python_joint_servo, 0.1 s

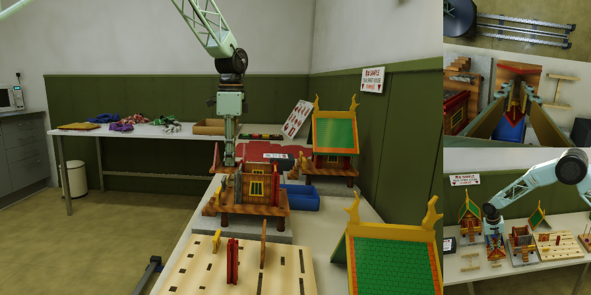R joints 33 46 86 0 48 58, 762 -482 148, -1 0 -100, 100 -1 -1, 15. Torso joints 147. Camera -219 -596 427, 96 14 -23, 15 -99 0
arm.servo_j([0.582, 0.810, 1.502, -0.002, 0.838, 1.005])
arm.gripper.move(0.015)
torso.move(0.147)

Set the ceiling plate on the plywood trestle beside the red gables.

arm.servo_j([0.582, 0.856, 1.529, 0.007, 0.753, 0.999])
arm.gripper.move(0.000)
